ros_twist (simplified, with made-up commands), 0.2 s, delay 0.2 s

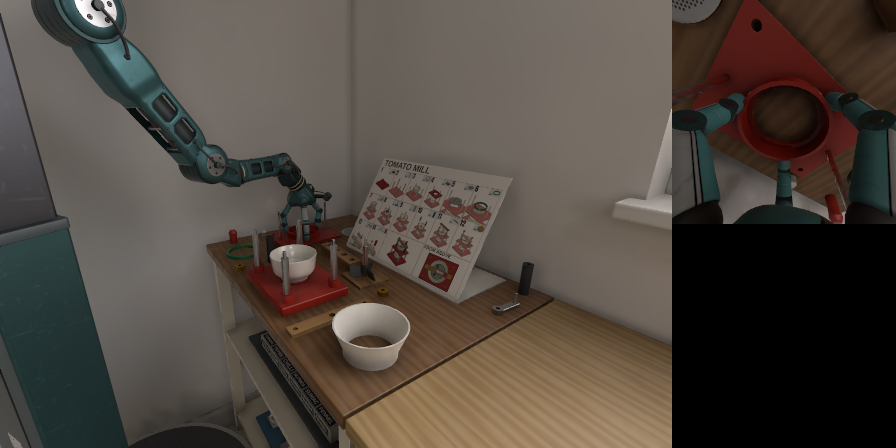R 615 -72 29, 4 -2 -100, -94 34 -5, 102, tips 0 -58 152, 52 30 152, -53 30 152. Base. Camera -310 -681 420, 84 44 -32, 46 -89 -1

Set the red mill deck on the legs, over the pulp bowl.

twist: {linear: {x: 0.000, y: 0.000, z: 0.011}, angular: {x: 0.00, y: 0.00, z: 0.00}}
gripper: {position: 0.087}
thumb: {thumb_x: 0.000, thumb_y: 0.000, thumb_z: 0.000}
index: {index_x: 0.000, index_y: 0.000, index_z: 0.000}
middle: {middle_x: 0.000, middle_y: 0.000, middle_z: 0.000}
cmd_vel: {linear: {x: 0.000, y: 0.000}, angular: {z: 0.00}}
